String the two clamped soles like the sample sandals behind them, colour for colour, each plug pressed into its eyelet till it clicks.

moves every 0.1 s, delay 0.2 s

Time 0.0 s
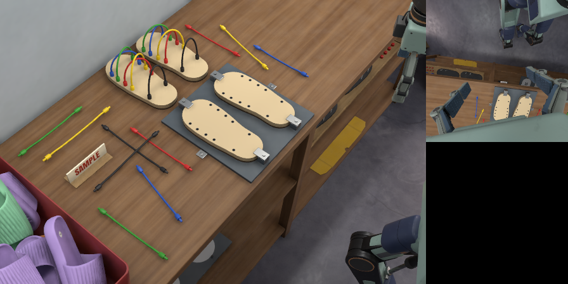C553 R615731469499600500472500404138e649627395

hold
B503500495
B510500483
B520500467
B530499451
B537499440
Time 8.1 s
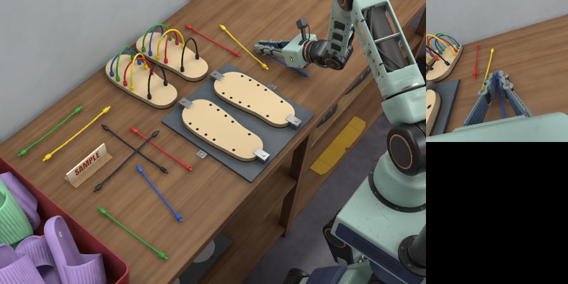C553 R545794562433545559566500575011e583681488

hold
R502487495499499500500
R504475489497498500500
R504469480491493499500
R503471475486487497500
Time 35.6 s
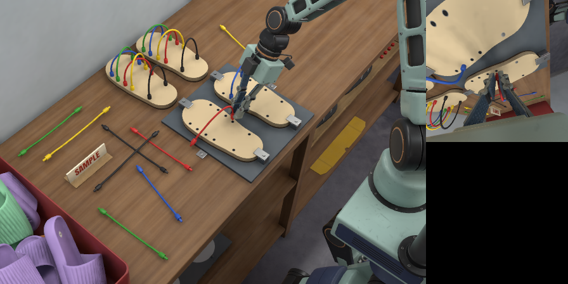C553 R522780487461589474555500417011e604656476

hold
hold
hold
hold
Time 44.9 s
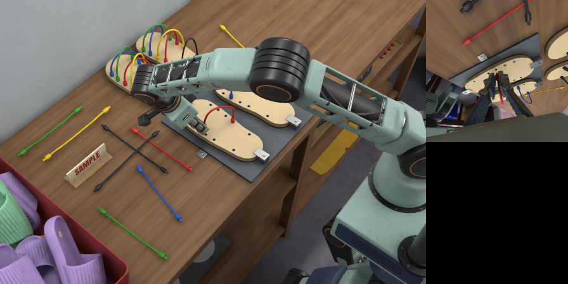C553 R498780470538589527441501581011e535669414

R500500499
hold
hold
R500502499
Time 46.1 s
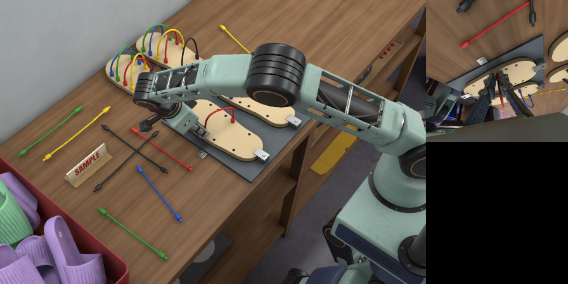C553 R498785470538588528441500581011e533672414

R500508499
R501509499
R501510499
R501511499
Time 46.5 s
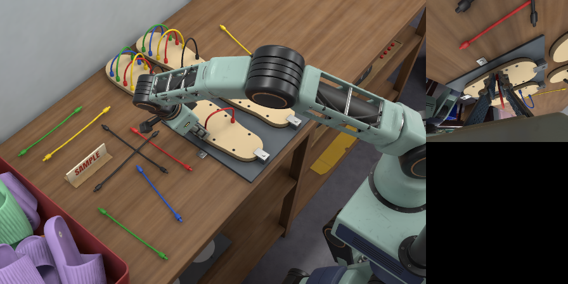C553 R498786470538588528441500581011e533673413

R501511499
R501512499
R502513499
R502513498
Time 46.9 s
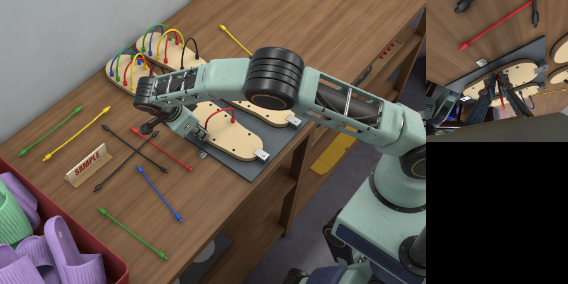C553 R498787470538588529441499581011e532674413

R499501500499500500500
hold
hold
hold
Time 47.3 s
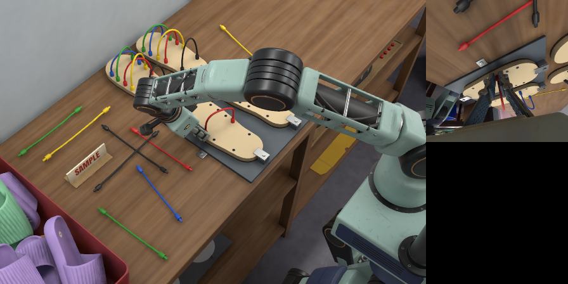C553 R498787470539588529441500581011e532674413

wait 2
R500501499499500501510
R500501499499500501505
R500501499499500500500
hold
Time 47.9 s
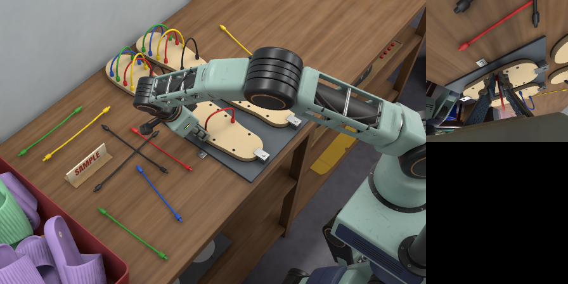C553 R498787470538588528441500581011e532674413

hold
hold
hold
hold
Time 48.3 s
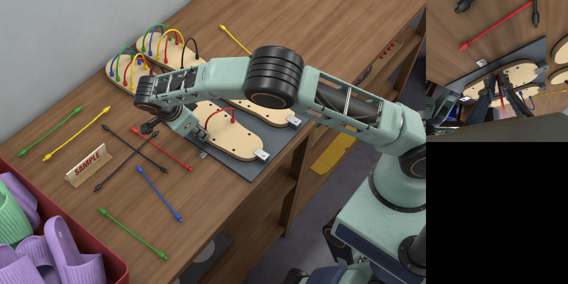C553 R498787469538588528441500581014e533673413

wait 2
R491492495
R479483489498500502510
R466482484490499508500
R459488483481497515500
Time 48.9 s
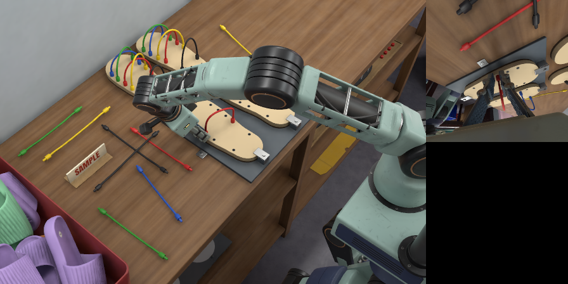C553 R497786469538588527441500581016e533673413

R457495485472495522500
R460499486468494527500
R460500487466494531500
R460502487466495532500
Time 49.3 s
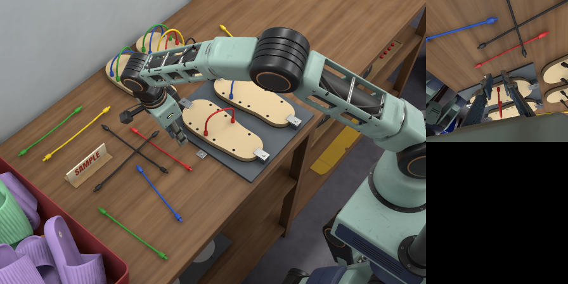C553 R480780461519598505437508577026e536669423

R460504486467495533500
R460505486468495533500
R458504485470496533500
R458505485473498531500
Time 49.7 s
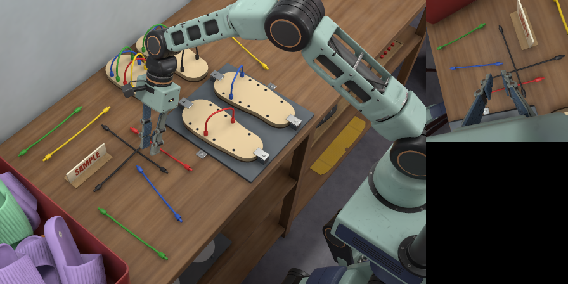C553 R463780456476588458426511566026e545671451

R462510485481499523500
R470514485489500515500
R479516486494500508500
R489514491
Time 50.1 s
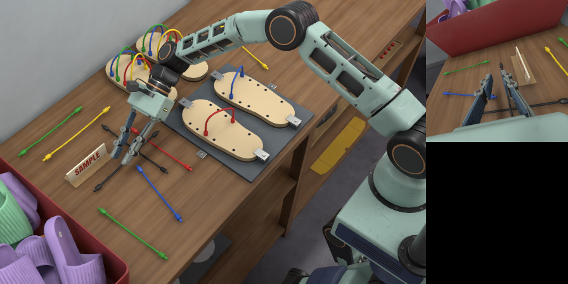C553 R446782450450552431420503560026e547696471

R495508495
R499503499
hold
hold
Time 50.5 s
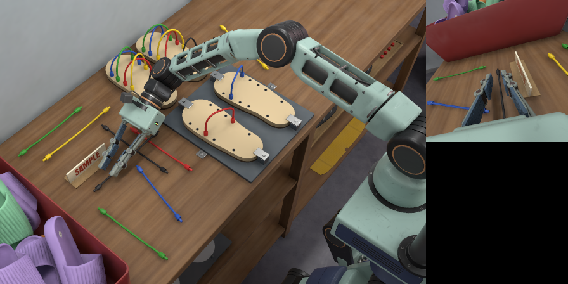C553 R440787446446544428420500560026e545706470

R493506491500502500500
R487512483500503500500
R486514481
R488510486
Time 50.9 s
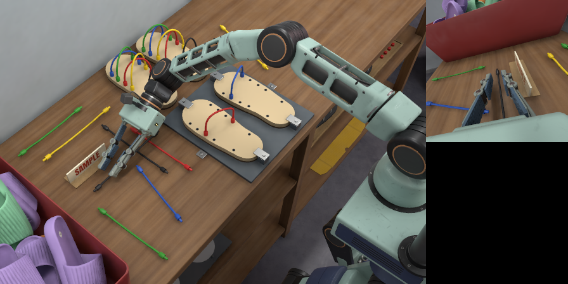C553 R439788445445544429421500561026e544707470

R493505492500501500500
hold
hold
R500500500
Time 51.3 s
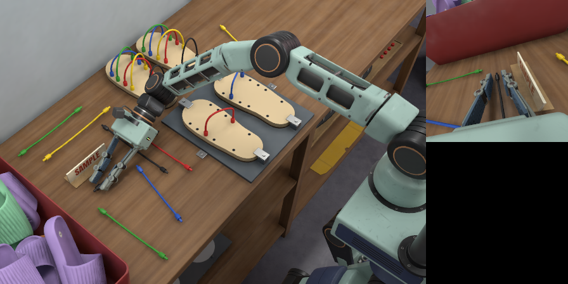C553 R434793439444544430422500562026e541711467

R500500500500500500475
hold
hold
hold
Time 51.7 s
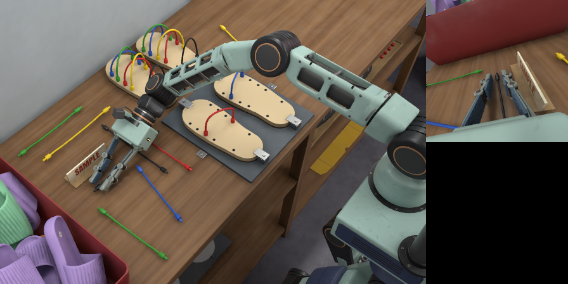C553 R434793439444544430422500563023e541710467

hold
hold
hold
hold
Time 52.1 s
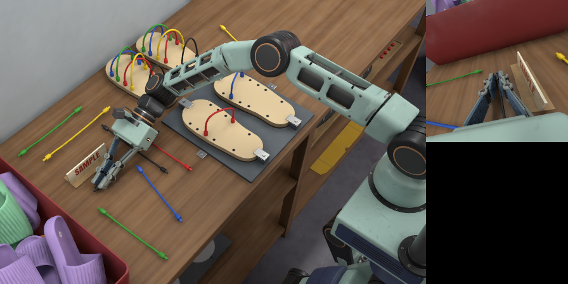C553 R434793439444544430422500563011e541710467

R503487504
R507473509502500499500
R513460517507500495500
R517455521513500490500
R520450525521499483500
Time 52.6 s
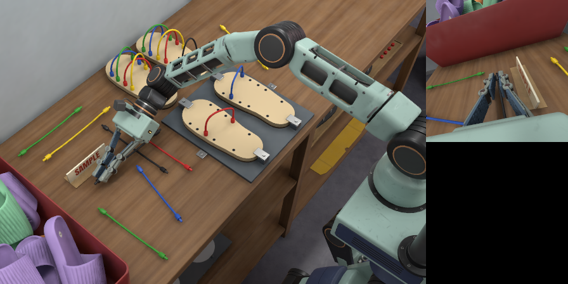C553 R436785441444547431422500563011e543704468

R521449526527499478500
R524451526530500475500
R528455527531501475500
R535461526532501475500
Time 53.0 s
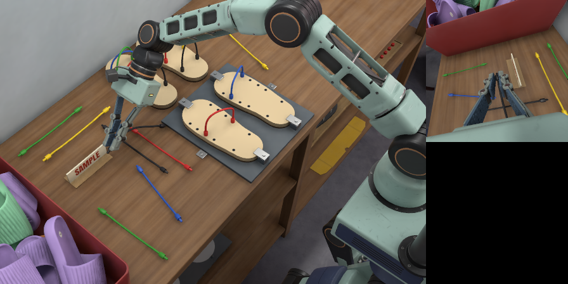C553 R445765451460578451422500562011e545676456

R541468524532501474500
R546475522529501477500
R550481521524500481500
R556487522515500487500
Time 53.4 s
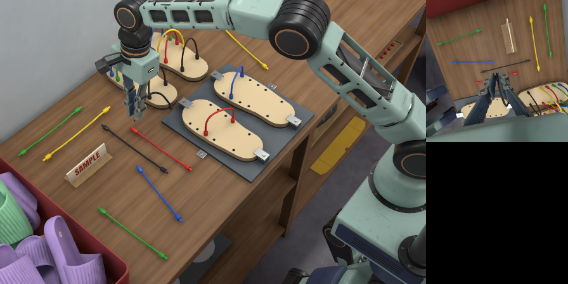C553 R461750461493599492422499563011e544662434

R559491522
R562495521
R562497519
R561500517500501498500
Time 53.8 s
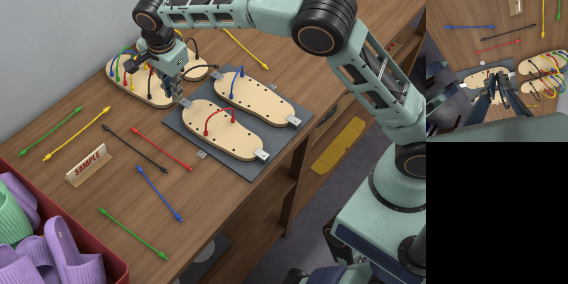C553 R485745470506599510422499563011e552651425

R562502517
R560504517
R560506517
R560510516
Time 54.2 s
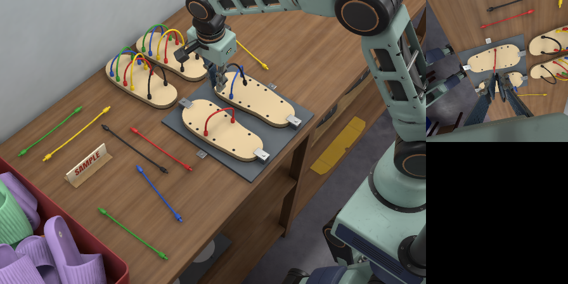C553 R511745478507599510423499563011e569639425

R557517515501500498500
R545529512506500494500
R531541507511500490500
R514548502515500488500
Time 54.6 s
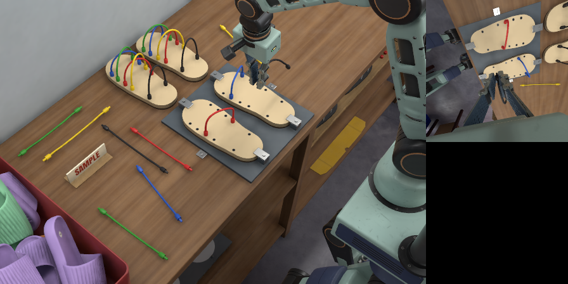C553 R536751485509599512423499564011e581634425

R502547499515500488500
R497541498512499490500
R497535499509499493500
R498525499
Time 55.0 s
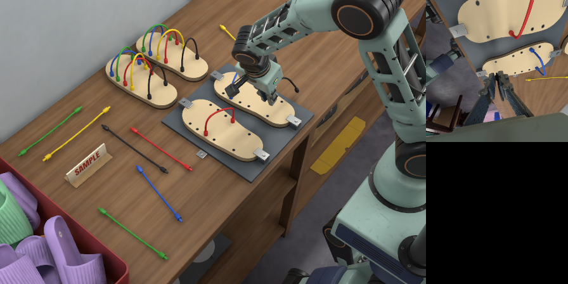C553 R542772486525592530423500564011e567640423

R499517500502500500500
R500508500
hold
hold
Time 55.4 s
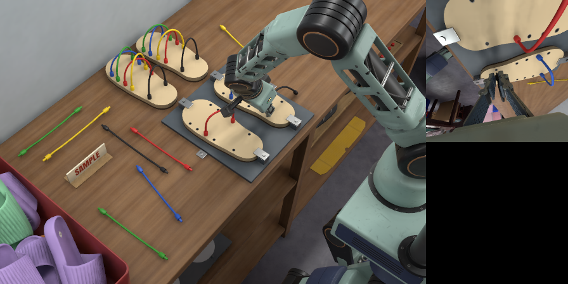C553 R542782486529589536423500563011e554648420

hold
R500501500
R500502500
R500504500
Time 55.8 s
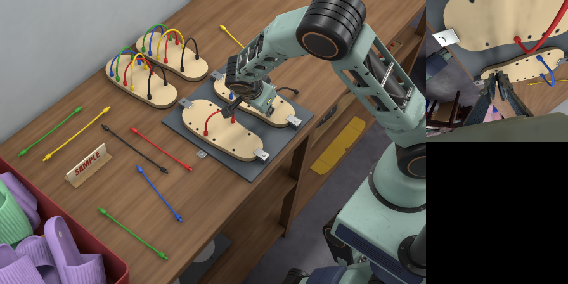C553 R542782486529589536423499563011e554648420

R500505500
R500505500
R499505500
R500505500
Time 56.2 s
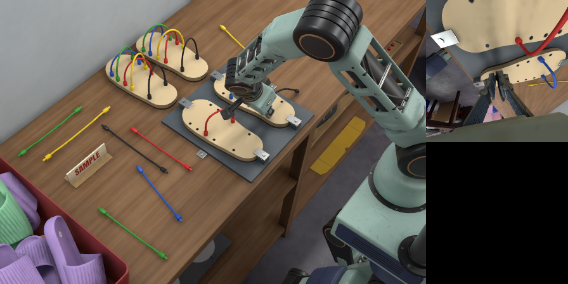C553 R542783486529589536423499563011e553649420

R500505500
R500505500
R500506499
R500507499499500500500
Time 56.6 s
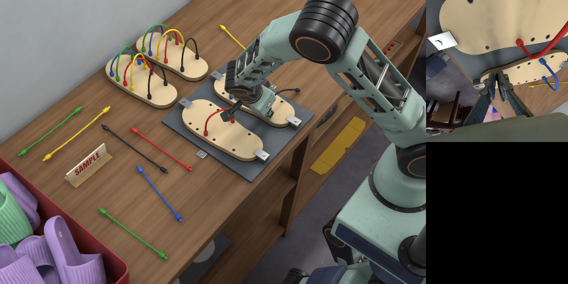C553 R542785486529589536423499563011e551651420

R501508499
R501508499
R501508498
R501510498
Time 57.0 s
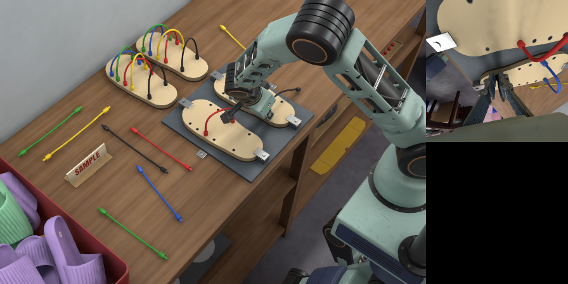C553 R542787486529588536423499563011e550652420

R501512498
R500500500499500500500
hold
hold
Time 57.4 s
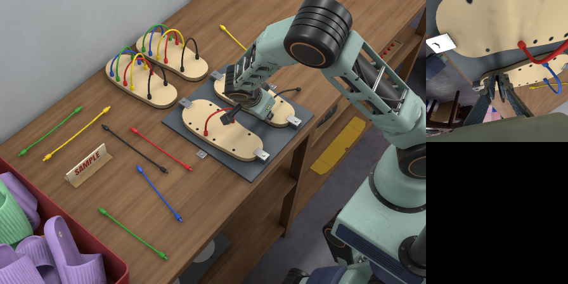C553 R542787486530588537423499563011e549653420

hold
hold
hold
R500500500500500500500
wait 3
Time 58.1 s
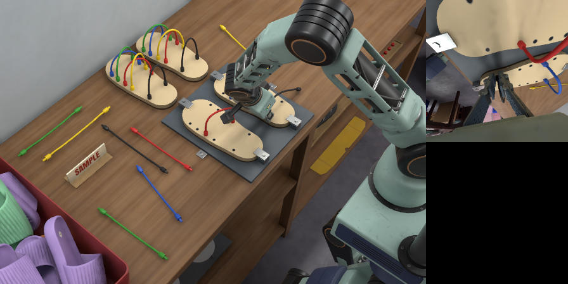C553 R542787486529589536423500563011e550652420

R500500500500500500510
R500500500500500500505
hold
hold
hold
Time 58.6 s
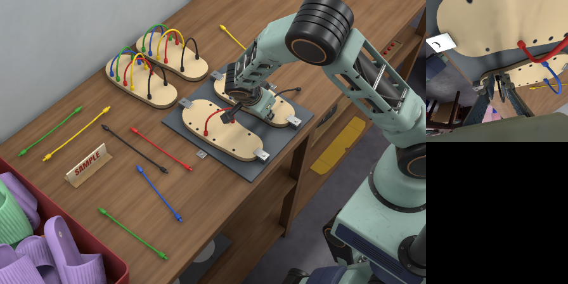C553 R542787486529589536423500563016e550652421

hold
R497486495499499500500
R494472492498496498520
R499465497494484494500
R504466505490471489500
R509472510487464486500
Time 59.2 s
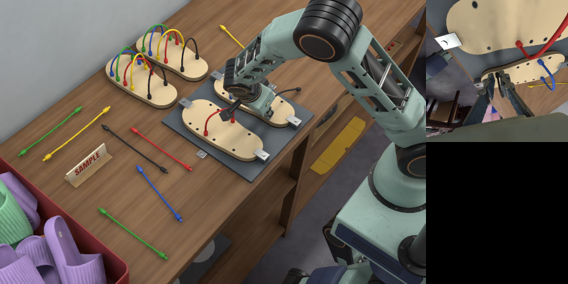C553 R540781484529589536421501561016e554648419

R510479511486461485500
R510485512486460484500
R511487513486460484500
R511491514486460485500
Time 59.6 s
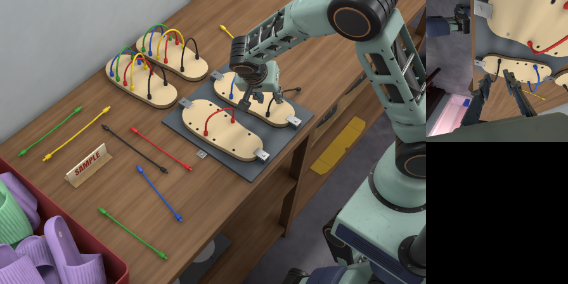C553 R543769487527590535404524514036e567640424

R513494514487459486500
R513496515487459486500
R513498515487460486500
R513501516487459486500
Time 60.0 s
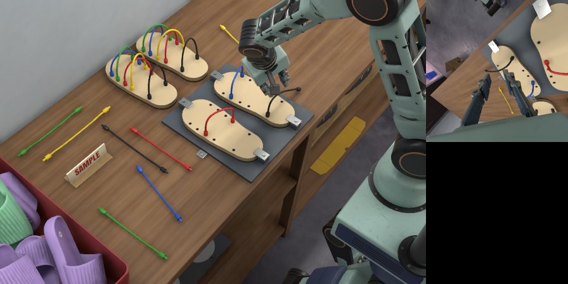C553 R548764493526591533422540452036e575637429

R514503515487459486500
R514504515488459487500
R513504515488459487500
R513505515488458487500
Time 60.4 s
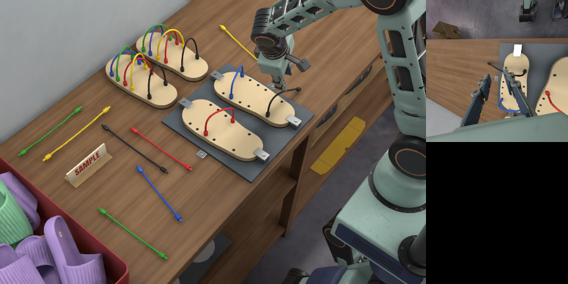C553 R554764500525592532474538411036e579637435

R513506516488458487500
R515506517488458487500
R515507518489460488500
R515512517491467490500
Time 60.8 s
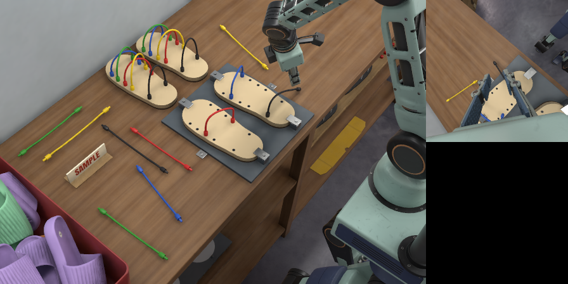C553 R560767507523592531538521410036e583637441

R513517515493475493500
R507517510497486496500
R504515505
R501509501
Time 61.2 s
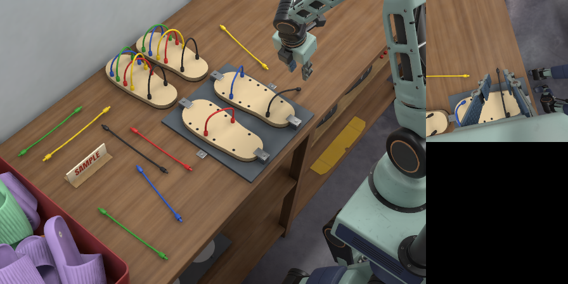C553 R566772514521593529578502437036e586640448

hold
hold
hold
R499512501500503500489
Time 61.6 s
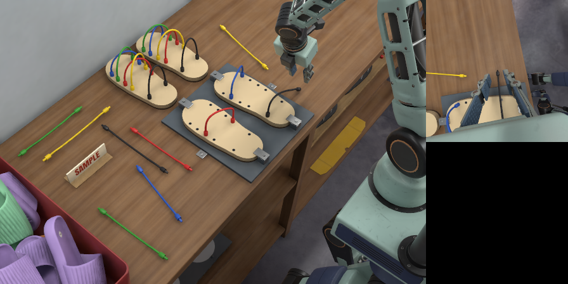C553 R567776515521593530581500441036e584642451

R499524502500506500500
R500529503500506500500
R501526503500505500500
R503521504
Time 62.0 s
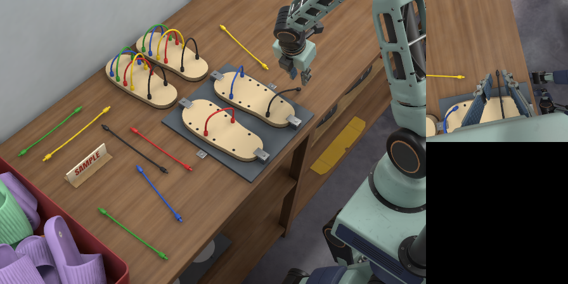C553 R566781516523593528578500437025e581645454

R503516504
R502508502
hold
R500500500
